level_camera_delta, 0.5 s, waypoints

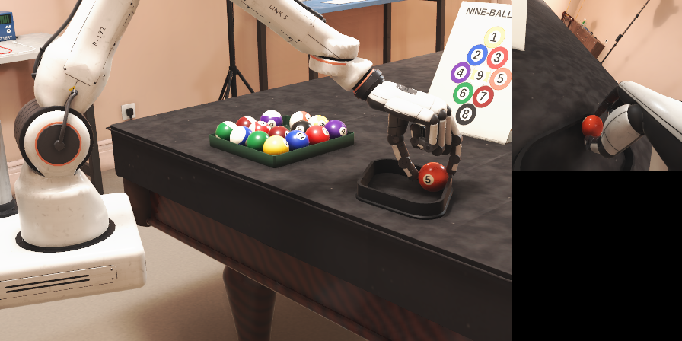R 317 487 1420, 20 98 -5, 94 -20 -27, 32, tips 21 31 177, 21 103 178, 9 64 89, -14 60 79, -31 60 72. Camera 534, -1 32 95, 100 5 0

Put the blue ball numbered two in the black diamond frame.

R497460504500493501508t500494500i500505500m500499508r500498505l500498504
